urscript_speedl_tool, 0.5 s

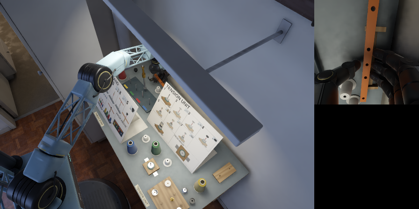R -10 1136 975, 7 100 4, 84 -8 53, 24, tips 0 -26 175, 30 22 178, 0 22 178, -30 19 178. Base. Camera 1982, -2 83 55, 100 2 0

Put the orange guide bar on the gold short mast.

speedl(in_tool([0.000, 0.000, 0.002, 0.02, 0.01, 0.00]), a=5)
rq_move(235)
set_thumb([0.000, 0.005, 0.000])
set_index([0.000, -0.006, 0.000])
set_middle([0.000, -0.011, 0.000])
set_ring([0.000, -0.008, 0.000])
set_base([0.000, 0.000, 0.000])
